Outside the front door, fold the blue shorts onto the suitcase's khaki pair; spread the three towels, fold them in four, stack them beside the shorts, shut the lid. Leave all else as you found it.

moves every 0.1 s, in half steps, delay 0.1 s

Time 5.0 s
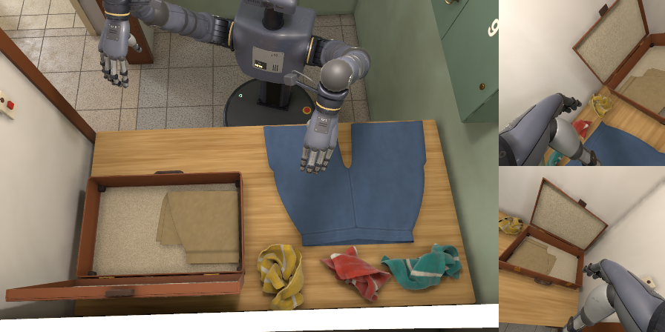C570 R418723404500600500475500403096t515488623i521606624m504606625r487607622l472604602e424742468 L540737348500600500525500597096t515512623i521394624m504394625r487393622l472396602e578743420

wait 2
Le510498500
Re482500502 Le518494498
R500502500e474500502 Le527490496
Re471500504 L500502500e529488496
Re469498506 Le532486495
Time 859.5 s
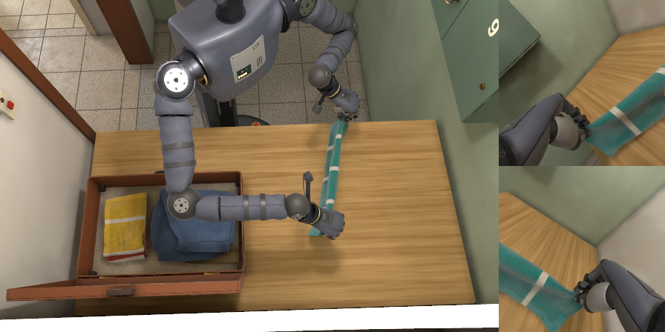C570 R563806312510599498597490480000t514538625i522552626m501553626r487547622l472549609e455759316 L583806407510599497405510530001t517464624i522447626m509447625r488453621l472451610e586786486

hold
hold
hold
hold
hold
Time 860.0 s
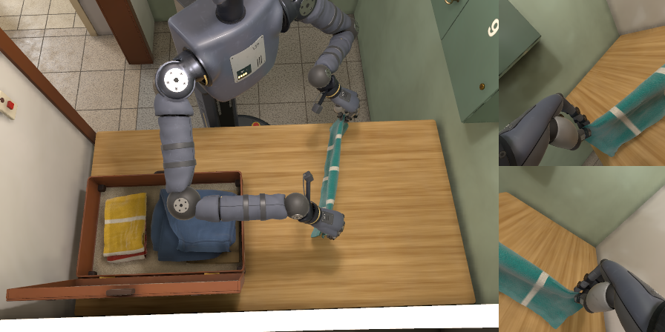C570 R563806312510599498597490480000t514538625i522552626m501553626r487547622l472549609e455759316 L583806407510599497405510530001t517464624i522447626m509447625r488453621l472451610e586786486

L500500500
hold
hold
hold
hold
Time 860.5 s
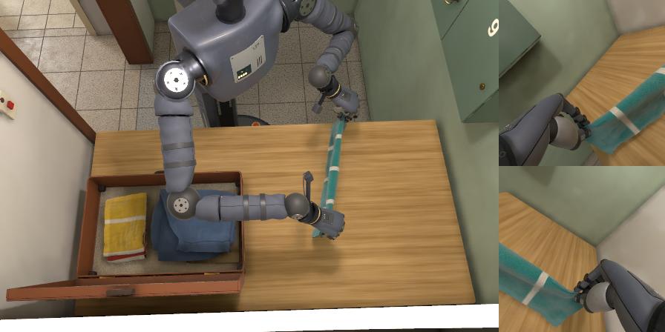C570 R563806312510599498597490480000t514538625i522552626m501553626r487547622l472549609e455759316 L583806407510599497405510530001t517464624i522447626m509447625r488453621l472451610e586786486

hold
hold
hold
hold
hold
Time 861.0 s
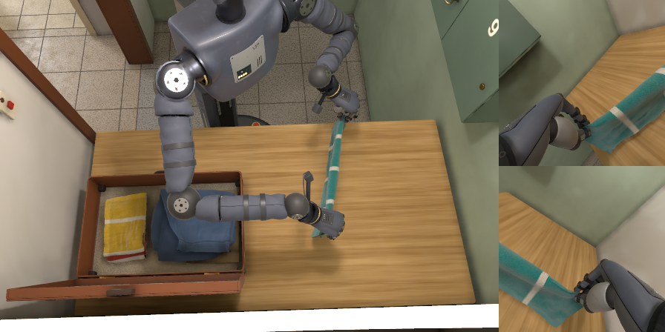C570 R563806312510599498597490480000t514538625i522552626m501553626r487547622l472549609e455759316 L583806407510599497405510530001t517464624i522447626m509447625r488453621l472451610e586786486

hold
hold
hold
hold
hold
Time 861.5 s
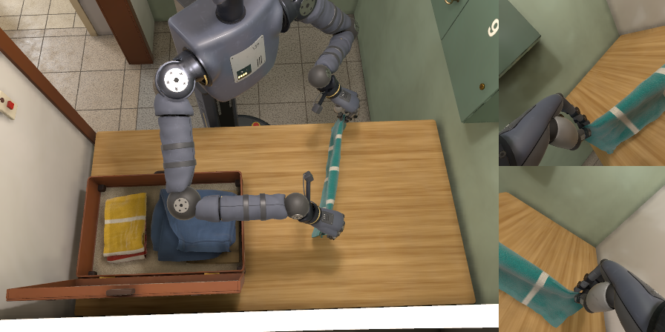C570 R563806312510599498597490480000t514538625i522552626m501553626r487547622l472549609e455759316 L583806407510599497405510530001t517464624i522447626m509447625r488453621l472451610e586786486

hold
hold
hold
hold
R508500498499500494500 L507500500498502496500
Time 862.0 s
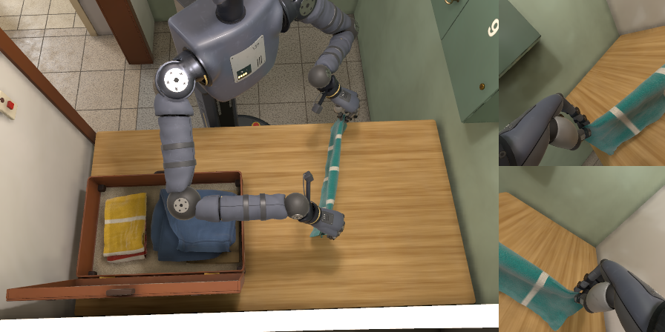C570 R563806312510599498597490480000t514538625i522552626m501553626r487547622l472549609e455759316 L583806407510599497405510530001t517464624i522447626m509447625r488453621l472451610e586786486

R520500499498500492500 L516500498498502492500
R533500498497500486500 L524500500496502488500
R541500496497500483500 L533500498494502484500
R544502496495500482500e519510508 L537502499495500482500
R544500496496500481500 L537500499495500482500
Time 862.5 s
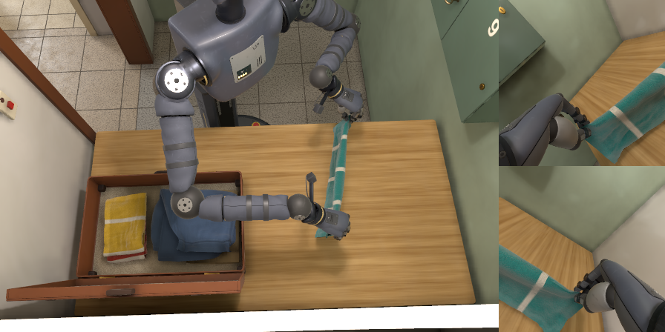C570 R570806311519598496596481480000t514538625i522552626m501553626r487547622l472549609e457761318 L588806406518598494407519531001t517464624i522447627m509447625r488453621l472451610e587784489

R544500496496500481500 L537500499493502481500
R544502496496500481500 L537502499492502483500
R544504499495500482500 L537502499492500483500
R544504499495500482500 L539504500493500481500
R544502499496500481500 L540506501495500482500
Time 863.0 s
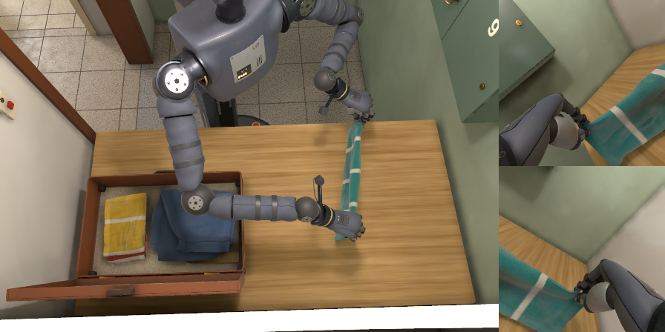C570 R583807310535593493591464481000t514538625i522552626m501553626r487547622l472549609e464765321 L599806406534593488412536530001t517463624i522446627m509447626r488453621l472451610e589779494

R544504499496500481500 L540504501495500482500e511482512
R544506499495500482500 L540502501492500483500
R543504497495500482500 L539504500492500483500
R536504497497502486500 L532504500495500487500
R524504500498502489500 L522502500497500491500
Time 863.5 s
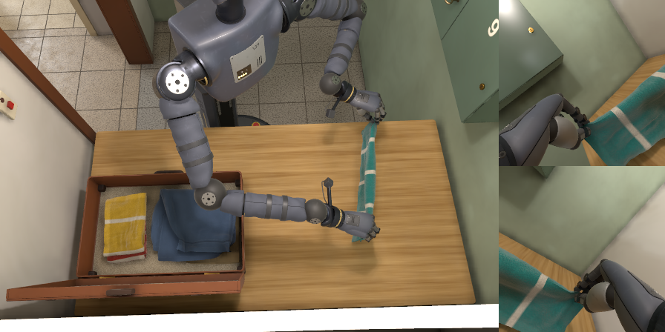C570 R596807310551586490584448483000t514539625i522552626m501553626r487547622l472549609e472771327 L611807405549586483419552527001t517462624i522445627m509446626r488453621l472451610e591775498

R512500501 L512500501499500494500
R503498499499500497500
hold
hold
R500500500
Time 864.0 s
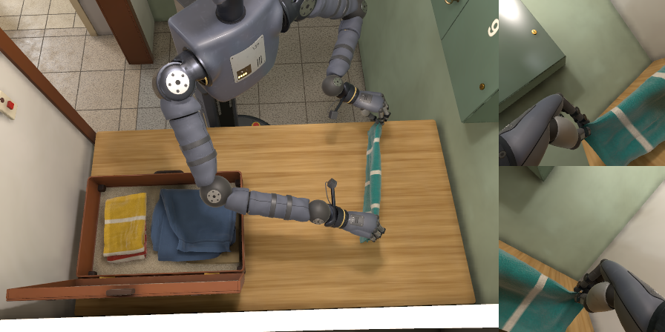C570 R599808309555583489581444483000t514539625i522552626m501553626r487547622l472549609e475772329 L614808405553583482421556527001t517462624i522445627m509446626r488453621l472451610e591775499

hold
hold
hold
hold
hold
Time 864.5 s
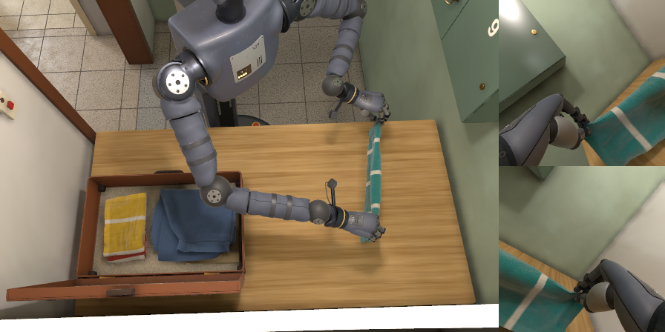C570 R599808309555583489581444483000t514539625i522552626m501553626r487547622l472549609e475772329 L614808405553583482421556527001t517462624i522445627m509446626r488453621l472451610e591775499

hold
hold
hold
hold
L500500500
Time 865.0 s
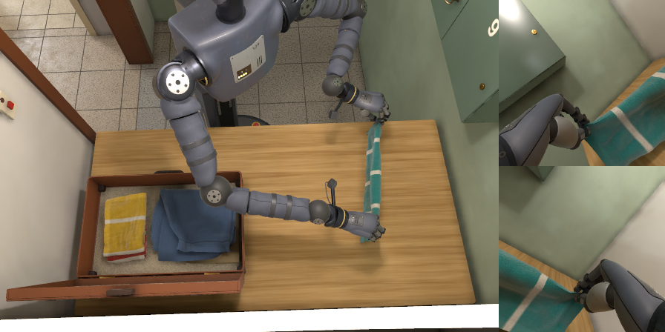C570 R599808309555583489581444483000t514539625i522552626m501553626r487547622l472549609e475772329 L614808405553583482421556527001t517462624i522445627m509446626r488453621l472451610e591775499

hold
hold
hold
hold
hold
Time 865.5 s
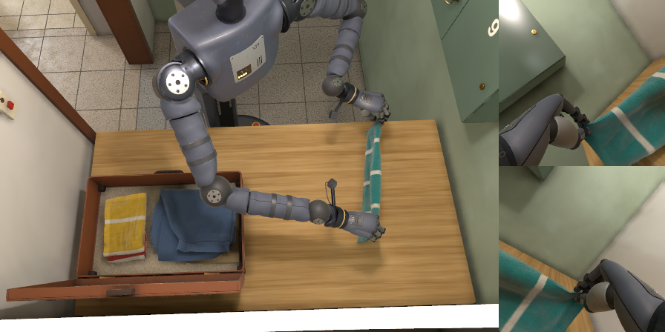C570 R599808309555583489581444483000t514539625i522552626m501553626r487547622l472549609e475772329 L614808405553583482421556527001t517462624i522445627m509446626r488453621l472451610e591775499

hold
hold
hold
hold
hold
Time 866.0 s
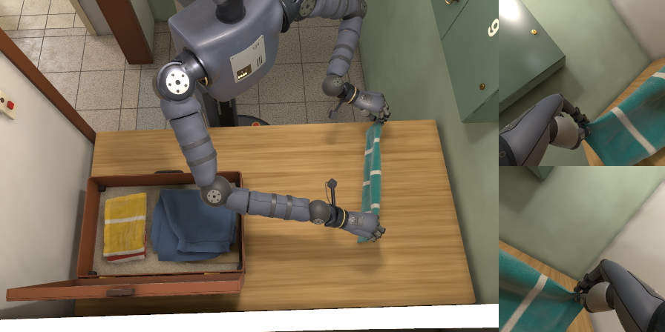C570 R599808309555583489581444483000t514539625i522552626m501553626r487547622l472549609e475772329 L614808405553583482421556527001t517462624i522445627m509446626r488453621l472451610e591775499

hold
hold
hold
hold
hold
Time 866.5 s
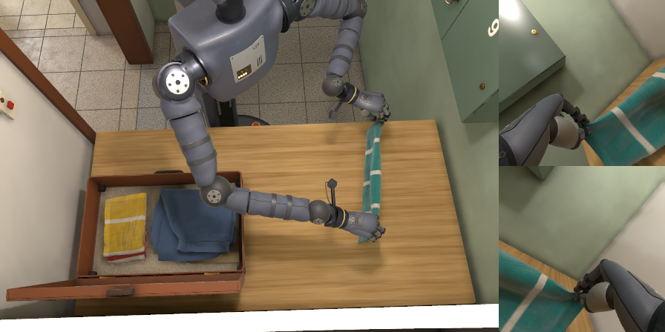C570 R599808309555583489581444483000t514539625i522552626m501553626r487547622l472549609e475772329 L614808405553583482421556527001t517462624i522445627m509446626r488453621l472451610e591775499

R497504501 L497506501499500497500
R494510501499500497500 L494512501
R487518501499500494500 L489516502498500496500
R483522500499500494500 L482520502498500496500
R476520503 L473520504
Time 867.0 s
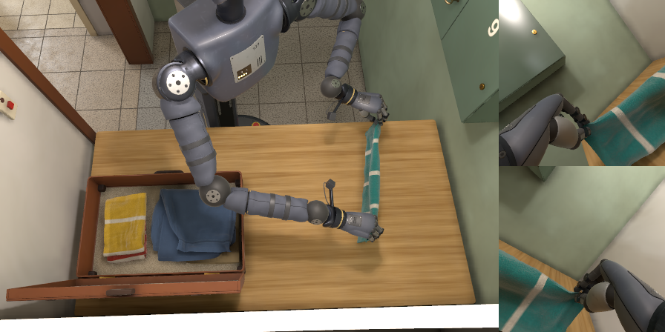C570 R598810310556582488580443484000t514539625i522552626m501553626r487547622l472549609e473774330 L613810405554582482422557527001t517462624i522445627m509446626r488453621l472451610e590776499

R468518505500500500500 L468518505
R461516505501500503500 L462516506
R457514507 L457516507501500503500
R455516506501500503500 L454516508502500504500
R457518507501500503500 L455516506502500504500e484516494
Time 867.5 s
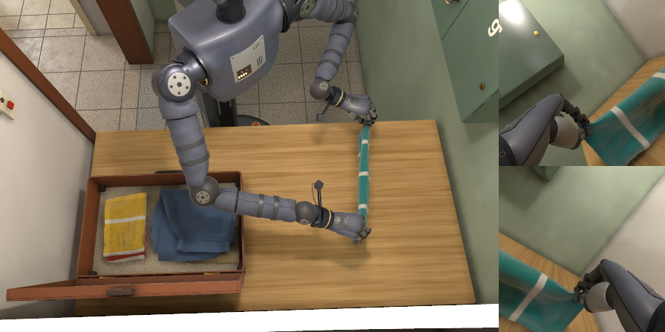C570 R589815311556582488580443483000t514539625i522552626m501553626r487547622l472549609e465779331 L604815407554582481422557526001t517462624i522445627m509446626r488453621l472451610e585781499

R459518506501500506500 L459518506502500504500
R462524506502500508500 L462522506503500507500
R465526505502500508500 L465526505503500509500
R467526506502500508500 L468526505503500509500
R468526505503500509500 L468528505503500509500
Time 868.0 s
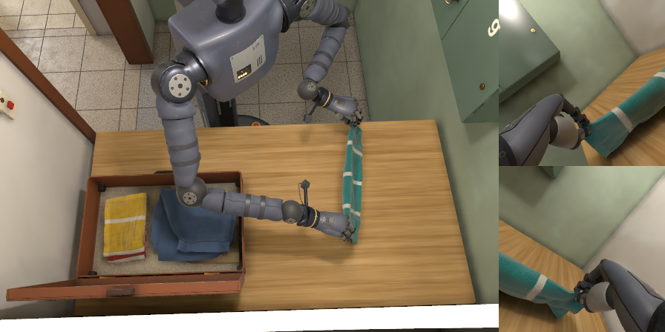C570 R578821312552585489583447483000t514539625i522552626m501553626r487547622l472549609e455781331 L593821408550585483419552528001t517462624i522445627m509446626r488453621l472451610e581785498

R468528505503500509500 L467528506503500509500
R469528506502500508500 L468528505503500509500
R469528506500500510500 L471526504502500508500
R472528503502500508500 L472526505502500508500
R474528502502498508500 L475528505503500507500e491508496
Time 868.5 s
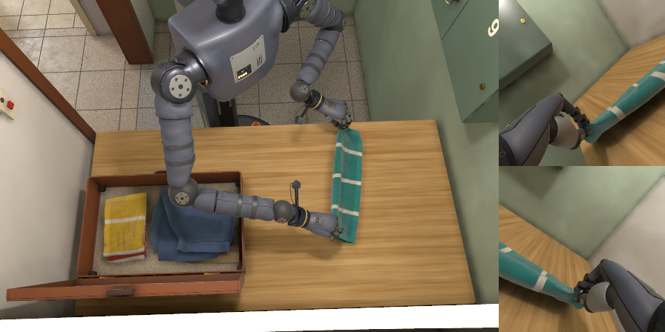C570 R569828314544589491587455482000t514539625i522552626m501553626r487547622l472549609e449781331 L584828410542589485415545529001t517462624i522446627m509446626r488453621l472451610e576789498

R476528503503500507500 L476528503503500507500
R479524503501500506500 L479526503503500507500
R478526504501500506500 L478526504503500507500
R479526503500500507500 L478526504501500506500
R479528503502500508500 L478528504501500506500
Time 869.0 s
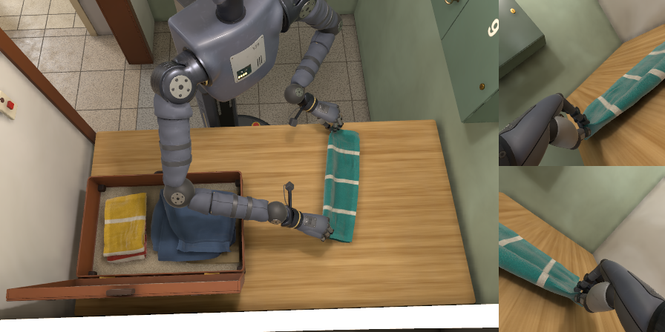C570 R563836315539592492590461481000t514539625i522552626m501553626r487547622l472549609e446781331 L577836411537592488413539530001t517462624i522446627m509447626r488453621l472451610e572791497

R479526503 L479526503503500507500
R482520502502500504500 L483520500
R487516501501500506500 L487514501502500504500
hold
R499502502 L499502502
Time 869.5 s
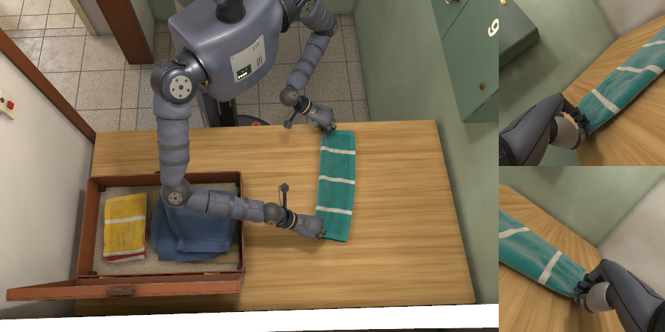C570 R558842315534594493592466481000t514539625i522552626m501553626r487547622l472549609e444781331 L572842411533594489411534530001t517463624i522446627m509447626r488453621l472451610e569793497

hold
hold
R497500501t508547472 L497500501t504458475i496528486
R494498501t506535482i497481491m504491494r500505501l499505500 L494500501t502469484i497519492m496508495r499495501l499495500
R493498500t503509495i499502499m503505498r499515501l498513501 L493498503t499493496i499502497m495495499r499485501l499488501
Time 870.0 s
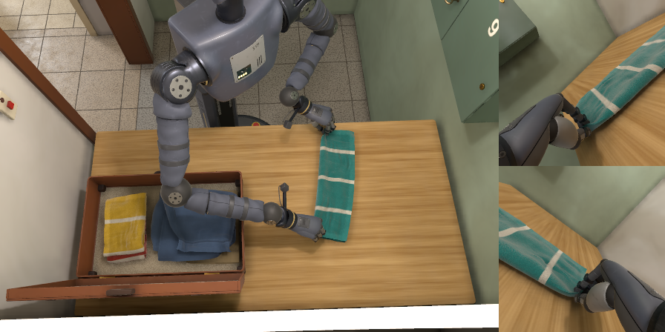C570 R557842316533594493592466481000t514539625i522552626m501553626r487547622l472549609e443782331 L572842412532594489411534530001t517463624i522446627m509447625r488453621l472451610e569793497

R492498502t501489499i499509498m502513499r499518500l500519500 L493498503t498510500i498488499m497487500r500482500l500482500
R493498503t500485500i498517500m501514500r501513500l500515500 L493498503t497513500i498484499m498486500r501487499
R493498503t500483500i498516498m501512499r501510499l501508499 L493498503t498516501i497485498m499488500r501491499l501493499
R494500501t500491500i499510500m500505500l501505499 L492498502t499508501i499494499m499495500r500495500l501494499
R493500500t500498500i500501500m500501500 L492498502t500502501i499500500m500499500
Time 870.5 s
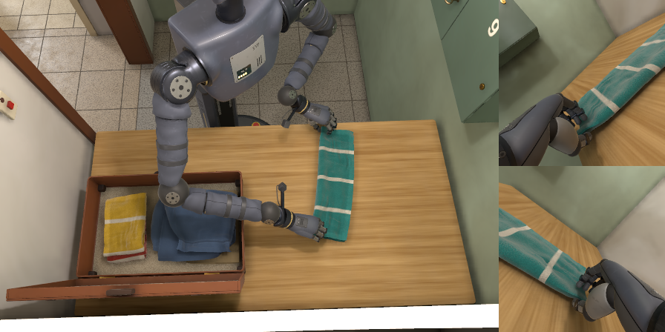C570 R556842316533594493592466481026t515527624i521568626m504568625r488566622l472568610e441781331 L570842412532594489411534530027t515474624i522432625m504432625r488434621l472433610e568794497

R492498502m500499501r500501500 L493498503t500498500m500501500
R493498503t500502500 L494498501m500501500l500499500
Rt500501500m500499500 L497500501t500499500m500501500
hold
hold
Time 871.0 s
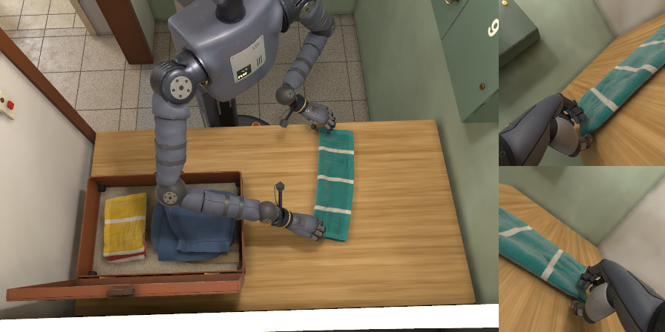C570 R554842316533594493592466481029t515525624i521569626m504569626r488569621l473571609e440781332 L569842413532594489411534530028t515475624i521431625m504431625r488431622l472429609e567794497

hold
R500476500501500506500 L500476500503500507500e513494499
R501452498502500511500 L503452499504500515500e520490499
R503442499504500512500 L503442499505500518500e521490497
R502448501504500512500 L503448499506500516500
R500468500502500508500 L503468499503500509500
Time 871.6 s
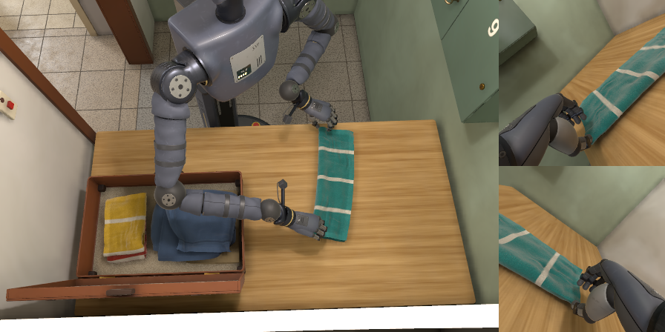C570 R554834316527596495594472480029t515525624i521569626m504569625r488569621l473571609e440777328 L569834413524597492408525531028t515475625i521431625m504432625r488431622l472429609e570792497

R500488500 L500488500
hold
hold
R503498507503504499500t500496500i500504500m500505500r500505500l500505500 L507498493499506502500t500504500i500496500m500496500r500496500l500496500
R505496513504510501500t500487500i500513500m500513500r500513500l501510500 L515496486498514503500t500512500i500488500m500487500r500487500l500489500
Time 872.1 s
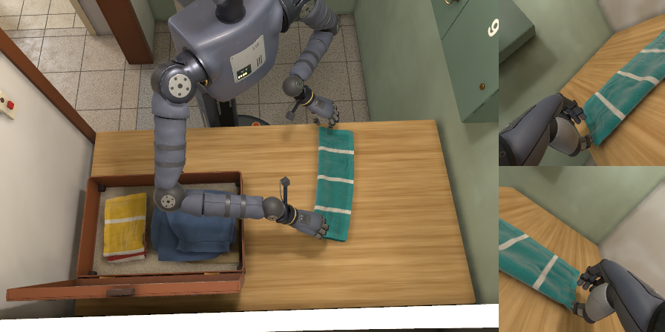C570 R554830316524597495595476480029t515525624i521569626m504569625r488569621l473571609e441775326 L569830413520598493407521531028t515475625i521431625m504432625r488431622l472429609e571792497

R507492522506518502500t500482500i500518500m500518500r500518500l500517500 L523492480497522505500t500518500i500482500m500482500r500483500l501485501
R507490526507522500500t500486500m500513500r500513500 L531490475496526507500r500486500
R507488529509524501500 L533488472494530508500
R508490527509526501500l500502500 L531488472496530509500l500497499
R508488527510526500500e514524522 L532488471496530507500
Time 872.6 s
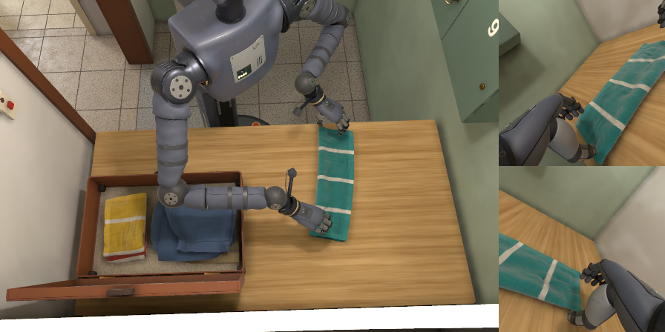C570 R555827322522597498591478464064t515508624i521587626m504586625r488587622l472589609e442781331 L575828407513598487415517549064t515492625i521413625m504414625r487413622l473413610e581784500

R507490529510524500500 L533490472496530507500
R507488526509524501500 L533488472494530508500
R508490527509524501500 L532488471494530508500l499497499
R508490527509524501500 L532490471494530508500e538450501
R507492529509524501500 L529492471494530508500
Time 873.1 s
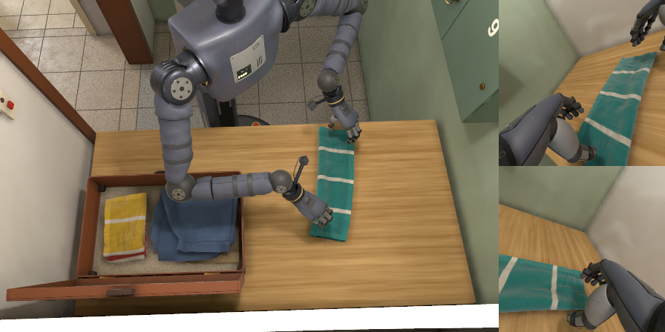C570 R558824329522597501579483442065t515507624i521587626m504586625r488587622l472589609e447788337 L583825399501598481431514571065t515494625i521413625m504413625r487413622l473413610e592771502

R508494532508524498500 L526494469497530508500
R506496533507524497500 L520496467500530507500
R504500534507524497500 L515498467500530507500
R504502534507524497500 L514500466500530507500
R505502535505524496500 L512502465500530507500
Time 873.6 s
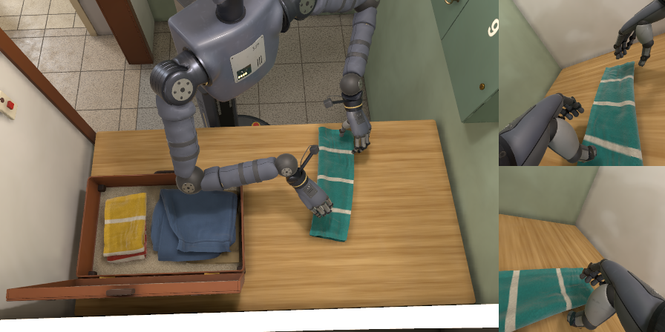C570 R559823338524597504564487424065t515507624i521587626m504586625r488587622l472589609e452794346 L589823390488597481453511587065t515494625i521413625m504413625r487413622l473413610e600762498

R505502535505524496500 L512502465500530507500
R505504535505524496500 L512502465501532506500
R505504535507524497500 L514502466503532507500
R503504536507524497500 L512502465503530507500
R504502534505526496500e522512539 L510502463500530507500
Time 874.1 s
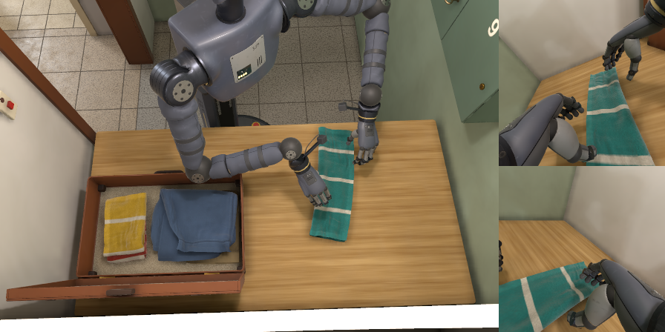C570 R561824347528596503544490411065t515507624i521587626m504586625r488587622l472589609e458800358 L592824381478597487479508598065t515494625i521413625m504413625r487413622l473413610e606759487

R507504536505524496500e525510538 L507504464501530506500
R510506536507524497500e528510541 L505504465502530504500
R513510535506524499500 L497508462502532504500
R515514534503522499500 L494512459502532501500
R518516534503522499500 L489516459503532499500
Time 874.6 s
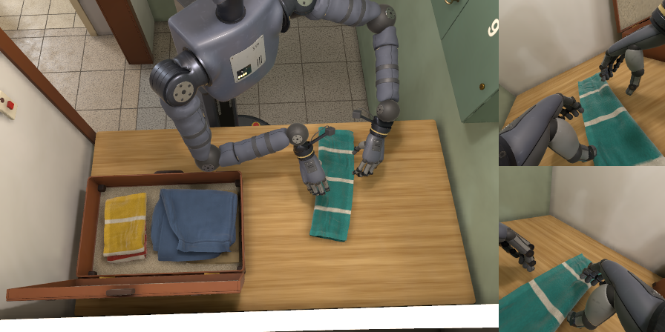C570 R563825357532595501522494403065t515507624i521587626m504586625r488587621l472589609e465803369 L593825371470595496507506600065t515494625i521413625m504413625r487413622l473413610e609760473

R518516534504522501500e537496527 L488516461503530499500e493512432
R514512529503518502500e534492511 L490512469503524499500
R510508517502512501500e525494502 L493508478501518498500
R505504511e512496501 L495504489501510498500
R499502504500502500500
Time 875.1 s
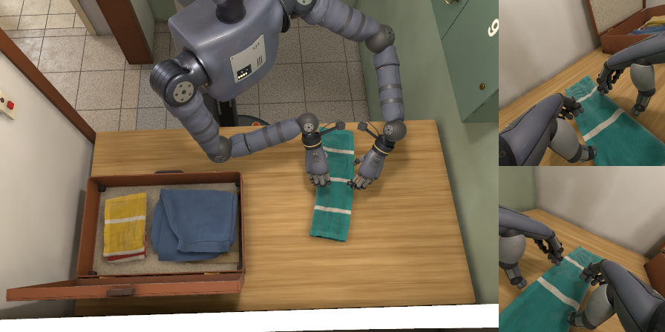C570 R567829364531595498505496400065t515507624i521587626m504586625r488587622l472589609e473803376 L591829362471595506531504595065t515494625i521413625m504413625r487413622l473413610e607764457

hold
R500500500
L500502500
R501506498e500500493 L500506500
R500514500e500498486 L498512499
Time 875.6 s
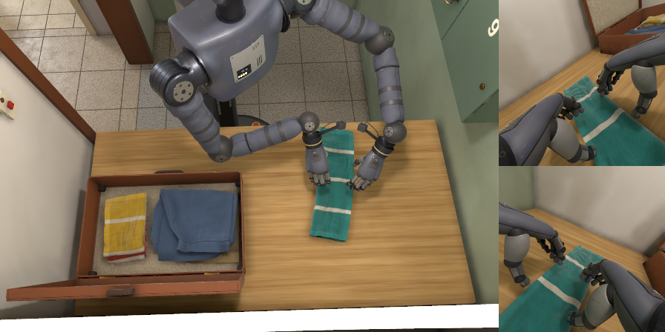C570 R567829365531595498504496400065t515507624i521587626m504586625r488587622l472589609e474802376 L591829362471596507533503594065t515494625i521413625m504413625r487413622l473413610e607764456

R500520500498500499500e499496480 L498520499499498502500
R501524498497500501500e499496487 L497526501
R500528500497500501500e498500496 L499528502
R502528501 L500528500498498499500
R500530500498500499500 L500528500
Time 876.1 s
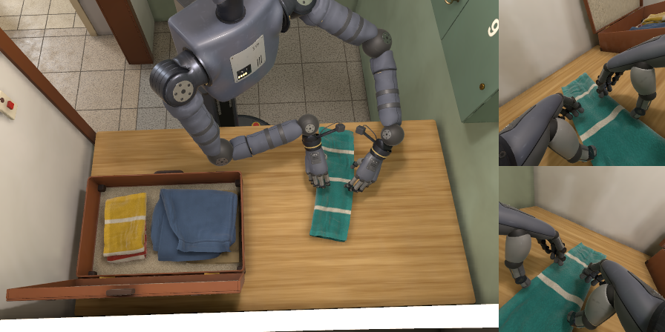C570 R568835365531595496504495400065t515507624i521587626m504586625r488587621l472589609e474802373 L590835362471595506532504595065t515494625i521413625m504413625r487413622l473413610e605767456

R500528500 L500528500
R500528500 L498526499
R500528500 L497526501
R499524502 L500522500
R499516502 L500516500
